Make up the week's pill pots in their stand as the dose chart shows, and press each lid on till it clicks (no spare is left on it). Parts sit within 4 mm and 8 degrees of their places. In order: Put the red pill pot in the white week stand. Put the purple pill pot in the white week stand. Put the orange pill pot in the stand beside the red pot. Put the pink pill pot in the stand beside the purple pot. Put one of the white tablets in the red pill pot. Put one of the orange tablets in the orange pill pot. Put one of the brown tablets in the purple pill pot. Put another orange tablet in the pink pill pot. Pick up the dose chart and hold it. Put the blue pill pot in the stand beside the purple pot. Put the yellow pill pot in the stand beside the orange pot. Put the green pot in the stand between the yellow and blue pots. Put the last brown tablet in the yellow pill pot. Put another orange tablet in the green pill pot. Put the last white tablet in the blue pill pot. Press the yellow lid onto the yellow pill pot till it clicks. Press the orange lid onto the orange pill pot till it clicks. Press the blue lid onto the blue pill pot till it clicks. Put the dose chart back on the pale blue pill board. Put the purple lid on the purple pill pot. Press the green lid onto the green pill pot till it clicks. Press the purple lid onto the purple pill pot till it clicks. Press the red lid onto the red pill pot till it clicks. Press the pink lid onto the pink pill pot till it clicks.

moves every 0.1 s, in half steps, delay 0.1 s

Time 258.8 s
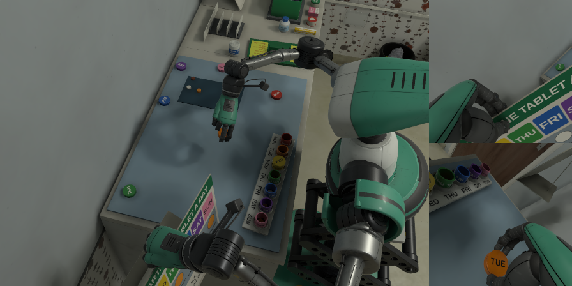C552 R517767465483598502491500400038t515521624i524573625m507573625r490543556l478542551e591737534 L481702330487599506589514457000t515461624i524447625m505447625r490457556l478458551e567714297

R571496489499462503500
R572496488499462503500
R577496489499462503500e530494512
R579496488499462504500e533492514
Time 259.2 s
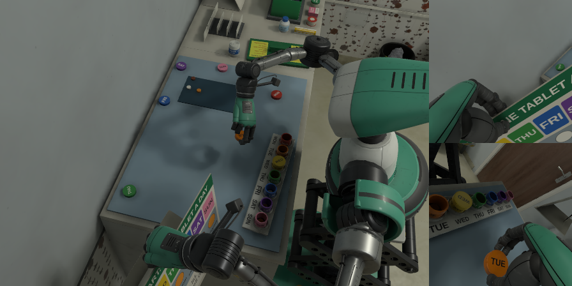C552 R532766463480598496518500402038t515521624i524573625m507573625r490543556l478542551e597738537 L481702330487599506589514457000t515461624i524447625m505447625r490457556l478458551e567714297

R583496487497462503500e533494514
R587498487497462503500e535496513
R589500487497464503500
R589502487497468503500
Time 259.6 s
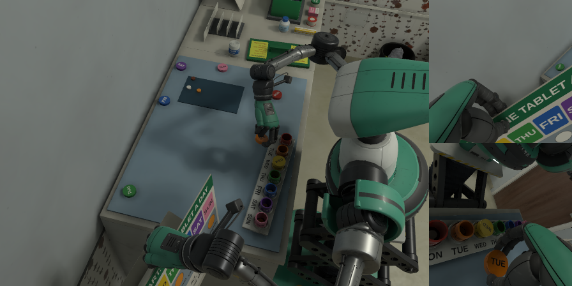C552 R547766460478597491541501409038t515521624i524573625m507573625r490543556l478542551e604736540 L481702330487599506589514457000t515461624i524447625m505447625r490457556l478458551e567714297

R581506488498474501500
R569510490498480501500
R546510492497486499500
R522506496
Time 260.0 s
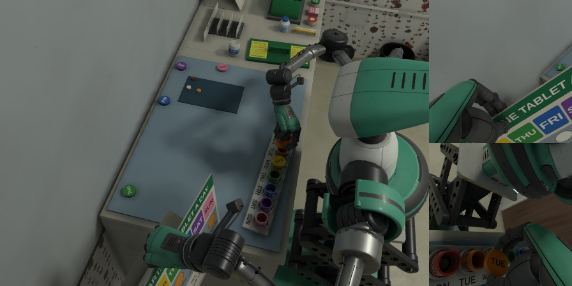C552 R564767457478596485558501419038t515521624i524573625m507573625r490543556l478542551e613735542 L481702330487599506589514457000t515461624i524447625m505447625r490457556l478458551e567714297

hold
hold
hold
R504508505t500514497
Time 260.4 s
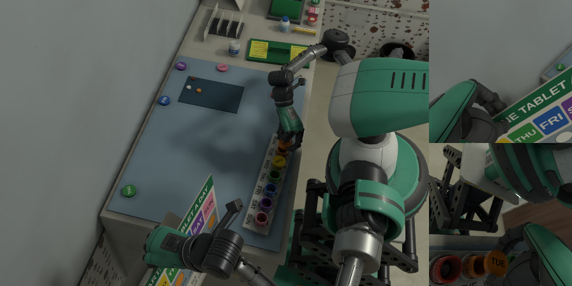C552 R566768457479596484560500420038t515521624i524573625m507573625r490543556l478542551e614735542 L481702330487599506589514457000t515461624i524447625m505447625r490457556l478458551e567714297

R506518511
R509522514
R509520512
R505520509502500499500
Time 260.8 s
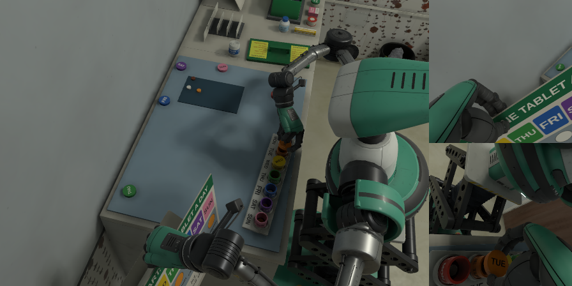C552 R567771459479597484560500420038t515521624i524573625m507573625r490543556l478542551e617734542 L481702330487599506589514457000t515461624i524447625m505447625r490457556l478458551e567714297

R501518504
R500512500
R500508500
R499504498
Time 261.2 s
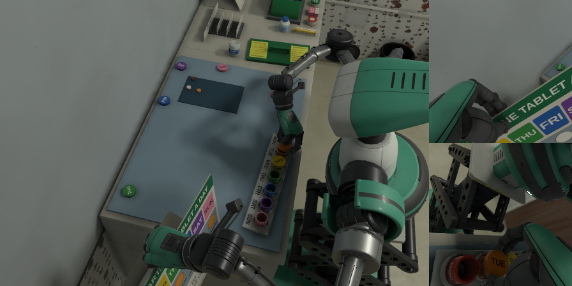C552 R568775460480597485560500420038t515521624i524573625m507573625r490543556l478542551e618735542 L481702330487599506589514457000t515461624i524447625m505447625r490457556l478458551e567714297

R497502497
R496500495 Lt501489496m500505498
R497498497
R497500497
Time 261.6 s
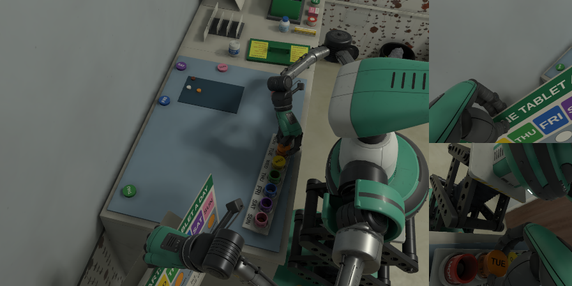C552 R567776459480597485560500420038t515521624i524573625m507573625r490543556l478542551e617736542 L481702330487599506589514457000t515461624i524447625m505447625r490457556l478458551e567714297

R497500497
R497502499502500499500
R498502501505500496500
R497502499507500491500
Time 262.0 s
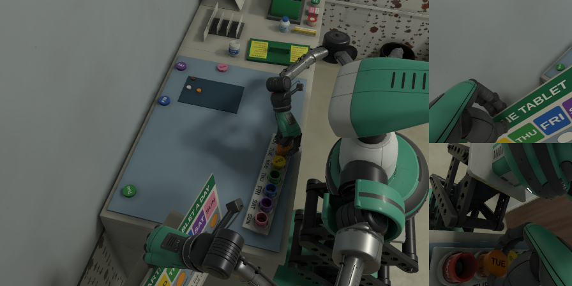C552 R566776458480597485560500420038t515521624i524573625m507573625r490543556l478542551e616736542 L481702330487599506589514457000t515461624i524447625m506447625r490457556l478458551e567714297

R497502497510500486500
R497502497513500483500e453510487
R497502497515498482500 Lm500506496
R497504497515500482500
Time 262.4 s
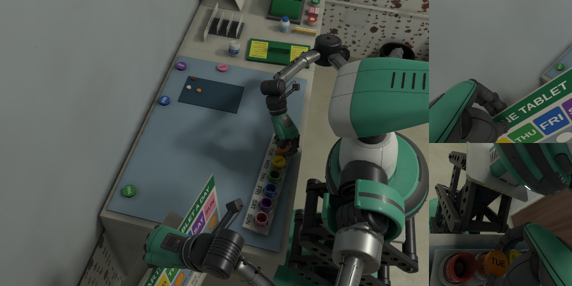C552 R566777458491599493560500420038t515521624i524573625m507573625r490543556l478542551e609739540 L481702330487599506589514457000t515461624i524447625m506447625r490457556l478458551e567714297

R499504498512500485500
R500502500507500491500
hold
hold
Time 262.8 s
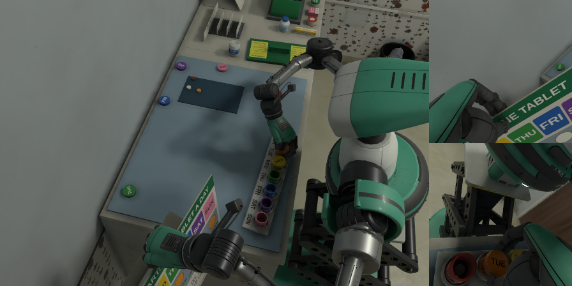C552 R566777458500600500560500420038t515521624i524573625m507573625r490543556l478542551e601741538 L481702330487599506589514457000t515461624i524447625m506447625r490457556l478458551e567714297

R502500499t502518496i499492498m499492498
R502502499t503528492i499486497m499487496r500500501l501499501
R502506499t503533489i499484496m499485495
R500508500t503534489i498483496m500483495
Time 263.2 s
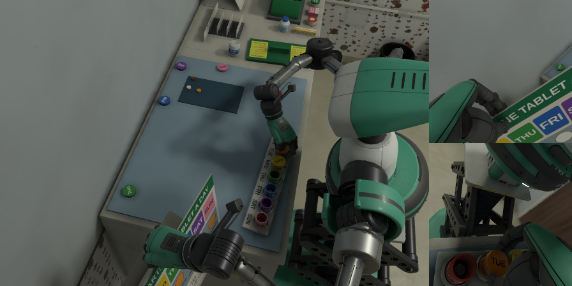C552 R566778458500600500560500420036t515522624i524573625m506573625r490543556l478542551e601741538 L481702330487599506589514457000t515461624i524447625m506447625r490457556l478458551e567714297

R501510502r500500499l500500499
R501512502
R501516502t503532489m500485495
R500518500t503531490i498485497m500486496
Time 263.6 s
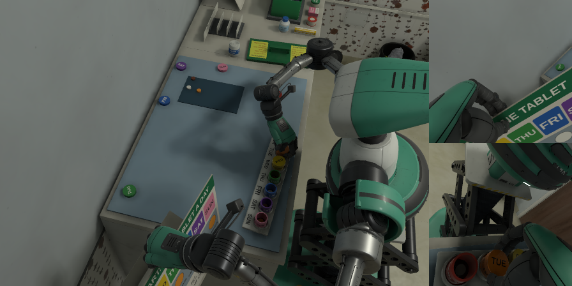C552 R566779458500600500560500420036t515522624i524573625m506573625r490543556l478541551e601741538 L481702330487599506589514457000t515461624i524447625m506447625r490457556l478458551e567714297

Rt502527492i498487497m500488497
R501512502
R501502502
R501494502t502520495i499490498m500491498
